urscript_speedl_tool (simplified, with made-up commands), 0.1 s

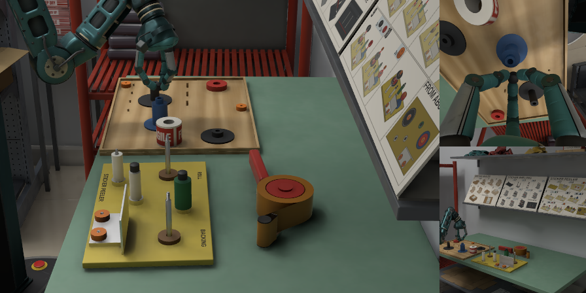R -140 580 1522, 3 100 0, -69 2 72, 14, tips 0 -15 152, 14 8 152, -13 7 152. Base. Camera 688, 0 44 90, 100 -1 0

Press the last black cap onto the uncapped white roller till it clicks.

speedl(in_tool([0.106, -0.199, -0.062, -0.02, 0.00, 0.25]), a=5)
rq_move(255)
set_thumb([0.000, 0.000, 0.000])
set_index([0.000, 0.000, 0.000])
set_middle([0.000, 0.000, 0.000])
set_base([0.000, 0.000, 0.00])
